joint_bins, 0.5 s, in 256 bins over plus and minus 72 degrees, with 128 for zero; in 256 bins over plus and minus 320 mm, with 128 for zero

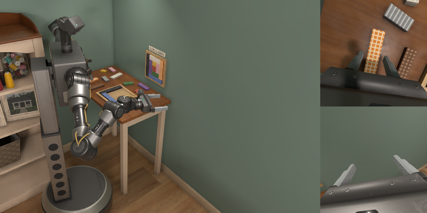R joints -20 59 49 143 -44 -37 -84, 468 -484 423, 100 -5 -7, -5 -100 -3, 110. L joints 43 101 -97 117 -20 -25 -60, 255 612 43, 29 15 -94, 46 -89 0, 57. Torso joints 846. Base. Camera -68 -1647 1224, 35 76 -54, 93 -37 7

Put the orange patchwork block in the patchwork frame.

128 128 128 128 128 128 128 255 126 124 125 124 134 127 127 133 128 128 128 128
